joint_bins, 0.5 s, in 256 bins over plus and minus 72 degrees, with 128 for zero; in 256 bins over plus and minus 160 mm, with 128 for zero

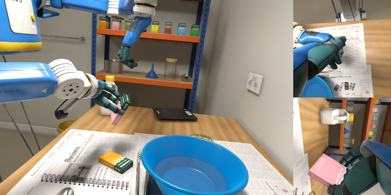R joints 1 49 -33 121 72 -24 -90, 458 -92 929, 75 27 -61, -18 96 21, 47, tips 15 16 124, 20 78 125, 4 79 125. L joints 83 21 -67 82 86 -102 -70, 525 -26 1082, 44 43 -79, 71 37 60, 0, tips 65 -96 79, 23 -81 105, 5 -84 111. Torso joints 705. Base. Camera 503 -711 1132, 6 96 -26, 100 -4 9

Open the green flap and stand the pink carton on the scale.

136 126 122 121 168 132 60 87 128 128 128 128 128 128 128 128 128 139 123 113 126 137 130 106 0 128 128 128 128 128 128 128 128 128 128 128 128 128
